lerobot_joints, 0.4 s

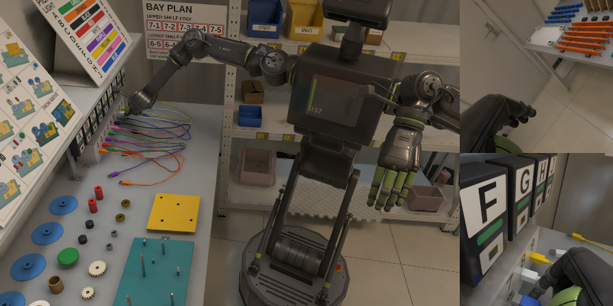R joints 52 97 -104 71 -125 58 -14, 119 -836 47, 16 -48 -86, -90 -44 7, 2, tips 16 35 124, 16 59 126, 7 45 63, -10 43 56, -22 42 50. L joints 103 49 -70 115 76 -98 63, 460 177 372, 0 0 -100, -100 0 0, 96, tips 15 12 123, 21 -106 124, 4 -106 125, -13 -107 122, -28 -104 102. Torso joints 457. Base. Camera 1153 124 889, -73 -32 -60, -44 90 6
{"right_j1.pos": 51.8, "right_j2.pos": 97.4, "right_j3.pos": -103.7, "right_j4.pos": 70.8, "right_j5.pos": -124.6, "right_j6.pos": 58.3, "right_j7.pos": -14.1, "right_grip.pos": 2, "right_thumb_x.pos": 15.7, "right_thumb_y.pos": 35.4, "right_thumb_z.pos": 124.0, "right_index_x.pos": 15.6, "right_index_y.pos": 59.2, "right_index_z.pos": 125.5, "right_middle_x.pos": 6.9, "right_middle_y.pos": 44.9, "right_middle_z.pos": 62.9, "right_ring_x.pos": -10.1, "right_ring_y.pos": 43.2, "right_ring_z.pos": 55.7, "right_little_x.pos": -22.0, "right_little_y.pos": 41.8, "right_little_z.pos": 50.3, "left_j1.pos": 102.7, "left_j2.pos": 48.6, "left_j3.pos": -70.2, "left_j4.pos": 115.4, "left_j5.pos": 76.2, "left_j6.pos": -97.7, "left_j7.pos": 63.2, "left_grip.pos": 100, "left_thumb_x.pos": 15.1, "left_thumb_y.pos": 12.0, "left_thumb_z.pos": 123.1, "left_index_x.pos": 21.1, "left_index_y.pos": -105.6, "left_index_z.pos": 124.2, "left_middle_x.pos": 4.0, "left_middle_y.pos": -106.2, "left_middle_z.pos": 125.3, "left_ring_x.pos": -12.5, "left_ring_y.pos": -106.9, "left_ring_z.pos": 121.5, "left_little_x.pos": -28.1, "left_little_y.pos": -104.4, "left_little_z.pos": 102.2, "t1.pos": 456.7, "forward.pos": 0.0, "left.pos": 0.0, "turn_left.pos": 0.0}

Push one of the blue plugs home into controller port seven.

{"right_j1.pos": 52.1, "right_j2.pos": 97.1, "right_j3.pos": -103.4, "right_j4.pos": 69.3, "right_j5.pos": -122.8, "right_j6.pos": 57.9, "right_j7.pos": -15.1, "right_grip.pos": 0, "right_thumb_x.pos": 16.3, "right_thumb_y.pos": 47.2, "right_thumb_z.pos": 120.1, "right_index_x.pos": 17.4, "right_index_y.pos": 46.5, "right_index_z.pos": 121.3, "right_middle_x.pos": 6.8, "right_middle_y.pos": 44.6, "right_middle_z.pos": 63.4, "right_ring_x.pos": -10.2, "right_ring_y.pos": 43.4, "right_ring_z.pos": 55.6, "right_little_x.pos": -21.1, "right_little_y.pos": 41.0, "right_little_z.pos": 51.0, "left_j1.pos": 102.7, "left_j2.pos": 48.6, "left_j3.pos": -70.2, "left_j4.pos": 115.4, "left_j5.pos": 76.2, "left_j6.pos": -97.7, "left_j7.pos": 63.2, "left_grip.pos": 100, "left_thumb_x.pos": 15.1, "left_thumb_y.pos": 12.0, "left_thumb_z.pos": 123.1, "left_index_x.pos": 21.1, "left_index_y.pos": -105.6, "left_index_z.pos": 124.2, "left_middle_x.pos": 4.0, "left_middle_y.pos": -106.2, "left_middle_z.pos": 125.3, "left_ring_x.pos": -12.5, "left_ring_y.pos": -106.9, "left_ring_z.pos": 121.5, "left_little_x.pos": -28.1, "left_little_y.pos": -104.4, "left_little_z.pos": 102.2, "t1.pos": 456.7, "forward.pos": 0.0, "left.pos": -0.1, "turn_left.pos": 0.0}
